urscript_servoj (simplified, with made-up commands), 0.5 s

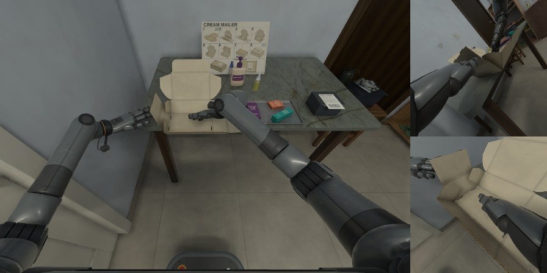R joints 44 20 -37 76 61 -68 27, 616 26 784, -41 39 -82, 87 43 -24, 28, tips 58 103 74, 33 143 97, 6 153 101, -22 144 97. L joints 14 40 -4 85 93 -51 -61, 638 292 775, 37 -34 -87, -58 64 -50, 28, tips 57 -103 74, 33 -141 98, 6 -153 101, -22 -141 101. Torso joints 582. Base. Head 0 50. Camera 124 0 1333, 65 0 -76, 0 -100 0
right: servoj([0.7614, 0.3443, -0.6386, 1.3301, 1.0628, -1.1810, 0.4669])
right: rq_move(180)
right: set_thumb([0.058, 0.103, 0.074])
right: set_index([0.033, 0.143, 0.097])
right: set_middle([0.006, 0.153, 0.101])
right: set_ring([-0.022, 0.144, 0.097])
left: servoj([0.2516, 0.6954, -0.0663, 1.4792, 1.6147, -0.8907, -1.0586])
left: rq_move(181)
left: set_thumb([0.057, -0.103, 0.074])
left: set_index([0.033, -0.141, 0.098])
left: set_middle([0.006, -0.153, 0.101])
left: set_ring([-0.022, -0.141, 0.101])
set_torso([0.582])
set_base([0.000, 0.000, 0.0000])
set_head([0.0017, 0.8713])

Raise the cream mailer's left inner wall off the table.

right: servoj([0.7941, 0.3172, -0.6418, 1.2330, 1.1224, -1.2290, 0.4505])
right: rq_move(181)
right: set_middle([0.006, 0.152, 0.102])
right: set_ring([-0.020, 0.126, 0.113])
left: servoj([0.4828, 0.6635, -0.1079, 1.2082, 1.7699, -1.1830, -1.0430])
left: rq_move(178)
left: set_index([0.033, -0.145, 0.094])
left: set_middle([0.006, -0.154, 0.101])
left: set_ring([-0.021, -0.144, 0.097])
set_head([0.0017, 0.8687])
